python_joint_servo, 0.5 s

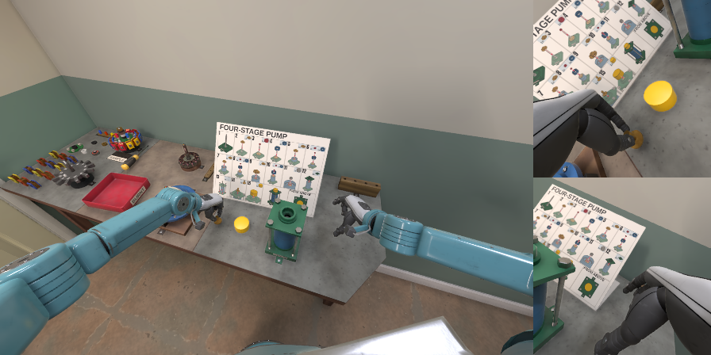R joints 3 65 -37 122 0 -48 95, 417 -300 142, 27 26 -93, 92 -34 17, 62, tips 15 -5 124, 15 99 125, 6 43 74. L joints 56 17 -77 53 68 -33 -12, 562 81 45, 0 0 -100, -72 69 0, 0, tips 15 -35 124, 16 -57 126, 7 -44 67. Torso joints 424. Base. Camera 114 -16 682, 68 -14 -72, -20 -98 0
right.servo_j([0.056, 1.132, -0.640, 2.136, 0.006, -0.835, 1.662])
right.gripper.move(0.062)
right.move_thumb(0.015, -0.005, 0.124)
right.move_index(0.015, 0.099, 0.125)
right.move_middle(0.006, 0.043, 0.074)
left.servo_j([0.970, 0.294, -1.345, 0.923, 1.183, -0.577, -0.203])
left.gripper.move(0.000)
left.move_thumb(0.015, -0.035, 0.124)
left.move_index(0.016, -0.057, 0.126)
left.move_middle(0.007, -0.044, 0.067)
torso.move(0.424)
base.move(0.000, 0.000, 0.000)

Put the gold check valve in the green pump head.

right.servo_j([0.055, 1.131, -0.641, 2.135, 0.005, -0.833, 1.662])
right.move_thumb(0.016, -0.005, 0.124)
left.servo_j([1.057, 0.377, -1.368, 1.312, 0.941, -0.781, 0.214])
left.move_thumb(0.018, -0.052, 0.118)
left.move_index(0.019, -0.040, 0.120)
left.move_middle(0.007, -0.044, 0.063)
